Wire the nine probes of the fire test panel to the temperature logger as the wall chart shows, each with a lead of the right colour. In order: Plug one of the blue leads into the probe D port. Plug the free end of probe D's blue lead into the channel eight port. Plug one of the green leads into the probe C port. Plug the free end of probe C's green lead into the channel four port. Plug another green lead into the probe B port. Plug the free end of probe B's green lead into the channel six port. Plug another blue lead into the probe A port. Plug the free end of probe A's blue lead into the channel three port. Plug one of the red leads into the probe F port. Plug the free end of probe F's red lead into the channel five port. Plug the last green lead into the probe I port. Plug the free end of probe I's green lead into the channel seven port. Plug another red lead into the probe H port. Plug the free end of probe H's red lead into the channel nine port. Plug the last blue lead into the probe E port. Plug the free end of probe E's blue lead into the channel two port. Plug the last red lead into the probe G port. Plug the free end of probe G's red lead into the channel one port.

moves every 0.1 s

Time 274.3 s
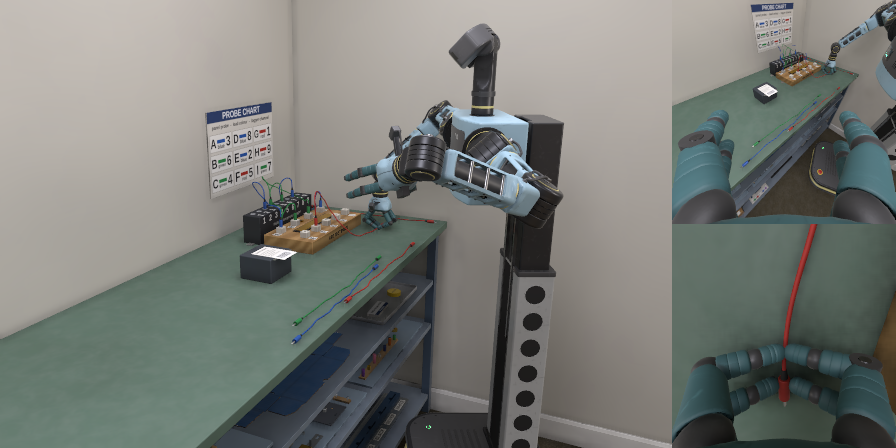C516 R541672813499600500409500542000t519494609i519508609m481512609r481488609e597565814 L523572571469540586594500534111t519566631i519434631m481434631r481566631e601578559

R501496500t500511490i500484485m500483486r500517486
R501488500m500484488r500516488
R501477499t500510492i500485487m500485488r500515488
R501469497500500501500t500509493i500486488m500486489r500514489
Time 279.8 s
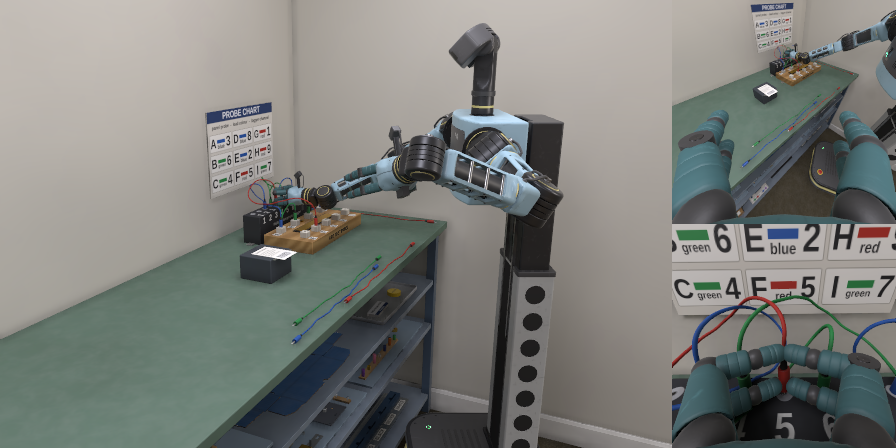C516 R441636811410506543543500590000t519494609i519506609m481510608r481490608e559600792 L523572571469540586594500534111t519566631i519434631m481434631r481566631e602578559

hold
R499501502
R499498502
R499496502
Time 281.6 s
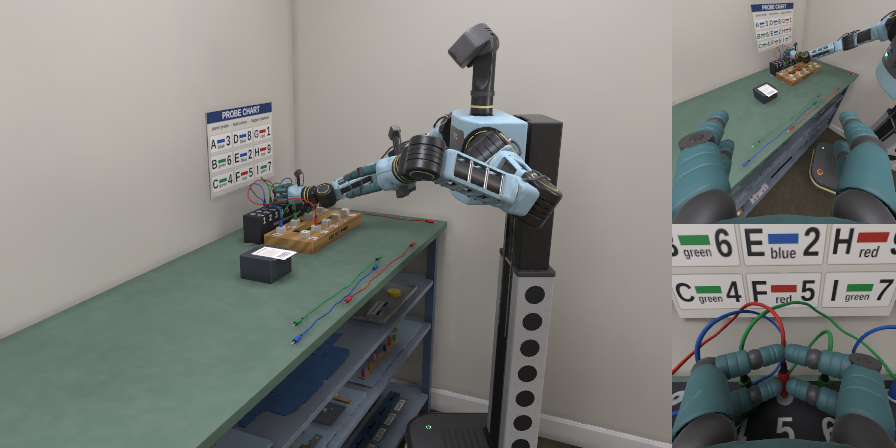C516 R441635811410506543543500590000t519494609i519507609m481510608r481491608e560599793 L523572571469540586594500534111t519566631i519434631m481434631r481566631e602578559

R500496502
hold
hold
Rt500500499
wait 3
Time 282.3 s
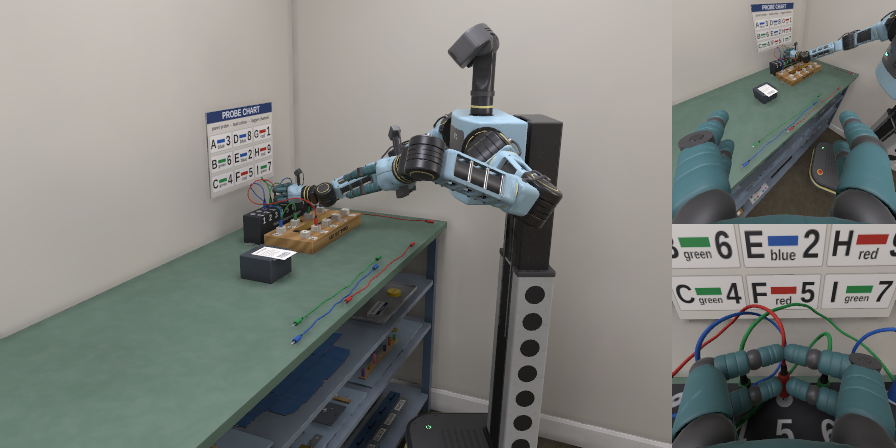C516 R441634811410506543543500590000t519493608i519507608m481509608r481491608e560599793 L523572571469540586594500534111t519566631i519434631m481434631r481566631e602578559

Rt500501500
R500499501
R500500501
R501502501
R501503501
R501503501
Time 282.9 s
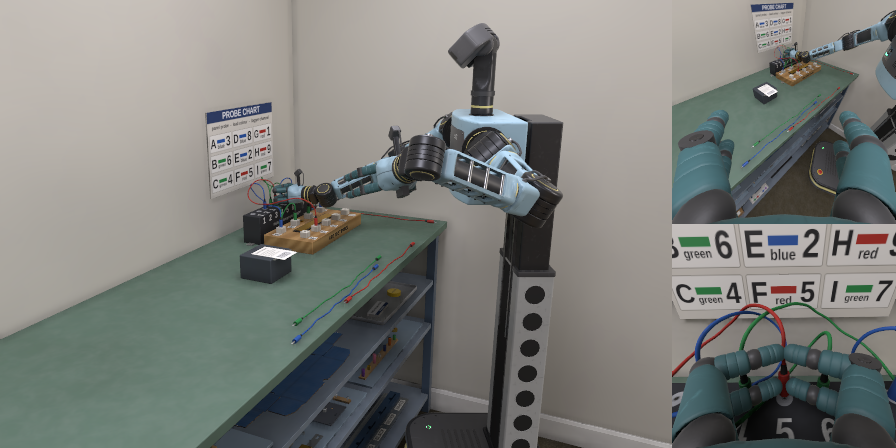C516 R441634811410506543543500590000t519494609i519507608m481509608r481491608e560599793 L523572571469540586594500534111t519566631i519434631m481434631r481566631e602578559

hold
Rt500502499
Ri500498499
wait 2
Rt500499500i500499499m500500501r500500501
Rt500495500i500504500m500503501r500497501
Rt500489500i500510500m500507501r500493501
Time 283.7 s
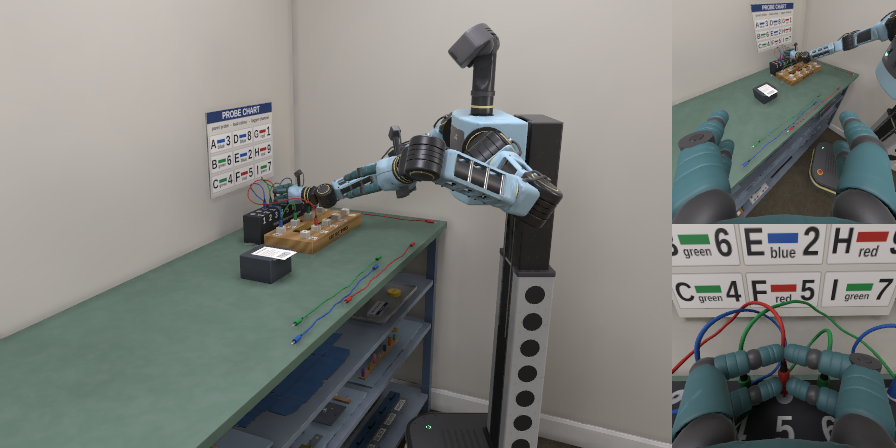C516 R441635811410506543543500590000t519493609i519507608m481510608r481490608e560599793 L523572571469540586594500534111t519566631i519434631m481434631r481566631e602578559

Rt500489500i500511500m500508501r500492501
Rr500492501
Rr500496500
hold
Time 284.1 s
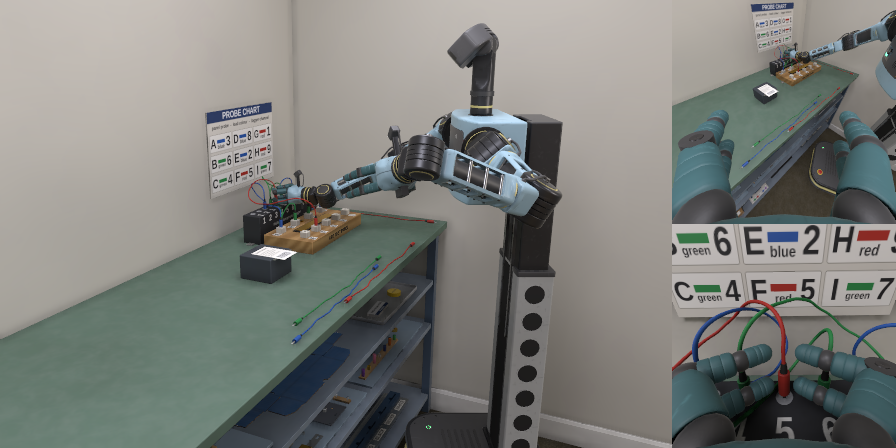C516 R441635811410506543543500590020t519482609i519518609m481517609r481482609e560600793 L523572571469541586594500534111t519566631i519434631m481434631r481566631e602578559

hold
R500499501499500499500
R498499502498500496500
R497499503497500494500
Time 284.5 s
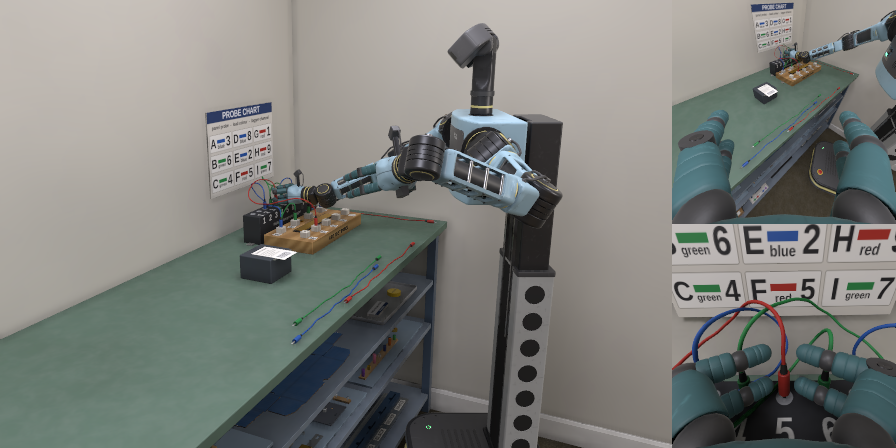C516 R441635811410507543543500590021t519482609i519518609m481518609r481482609e560599793 L523572571469540586594500534111t519566631i519434631m481434631r481566631e602578559

R496498503496500492500
R497498503496500493500
Rr500500501
Rm500501501
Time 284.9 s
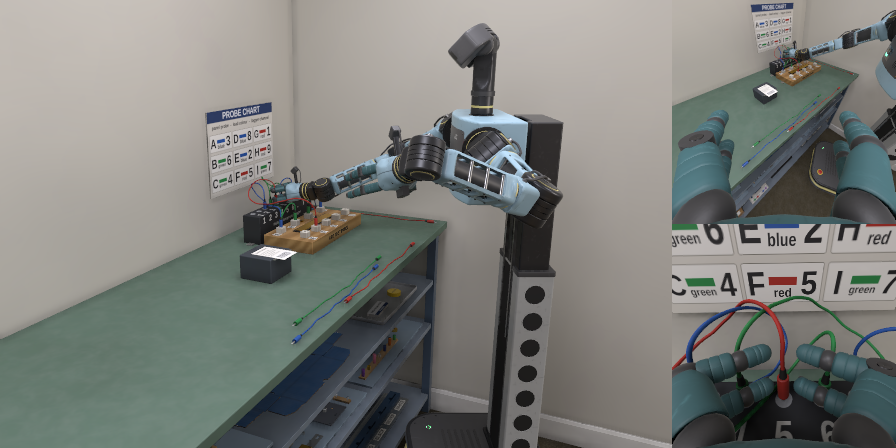C516 R440635812411516543543500590021t519482609i519518609m481517608r481482608e560597794 L523572571469540586594500534111t519566631i519434631m481434631r481566631e602578559

R499499501
hold
Rr500499502
Rt500505500i500496500m500496501r500504501
R499499501501500503500
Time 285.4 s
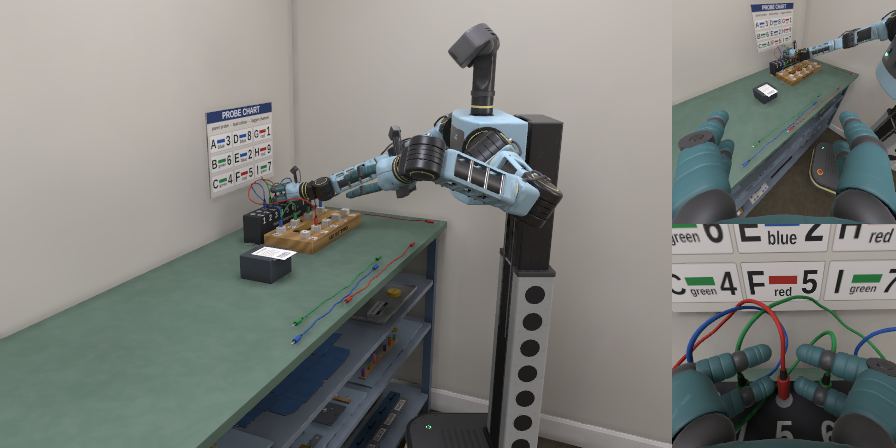C516 R440635812411517543543500590020t519482609i519518609m481517609r481483609e560597794 L523572571469540586594500534111t519566631i519434631m481434631r481566631e602578559

R499499501502500505500i500496500m500496500r500505500
Rt500505500i500496500m500495500r500505500
R500499501t500505501i500496501r500504501
Ri500496501m500501501r500499501
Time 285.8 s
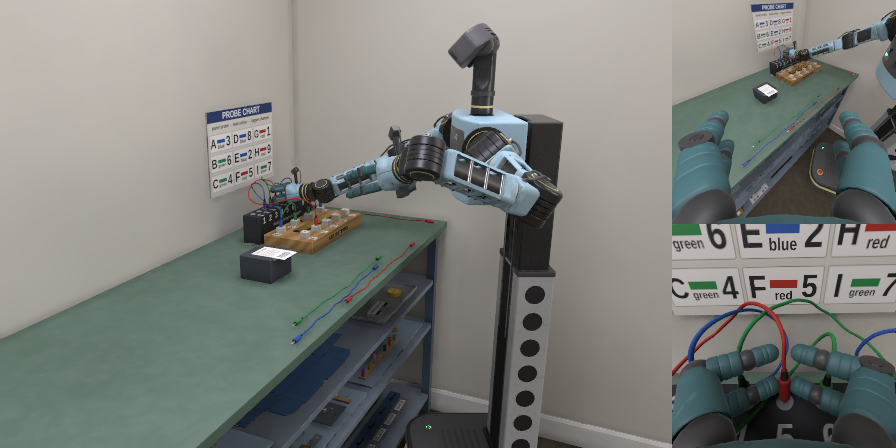C516 R440635812410513543543501590008t519489609i519513609m481513609r481488609e559598793 L523572571469540586594500534111t519566631i519434631m481434631r481566631e602578559

R500499501t500505500i500495500m500501500
Rt500505500i500495500
Rt500505500i500495500
Rt500502499i500495499
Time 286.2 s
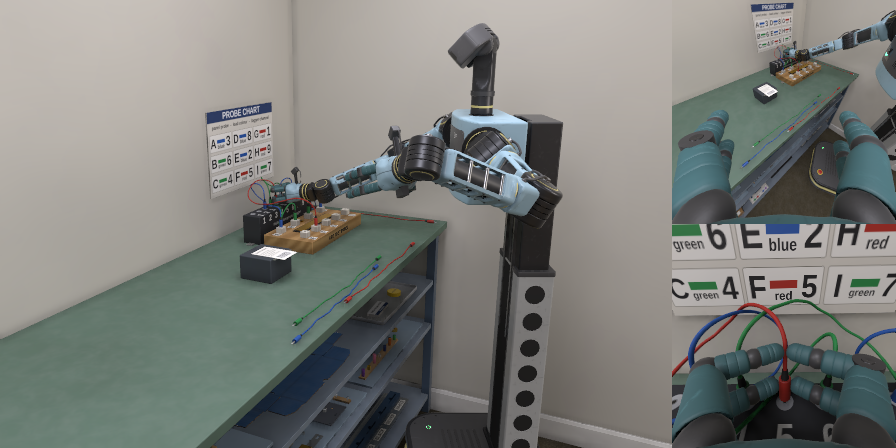C516 R440635812410513543543501590001t519493611i519510610m481513609r481488609e560598793 L523572571469540586594500534111t519566631i519434631m481434631r481566631e602578559

Rt500505495i500493494m500493496r500506496
Rt500509491i500487488m500487491r500513491
Rt500513489i500483484m500482487r500517487
Rt500512490m500484487
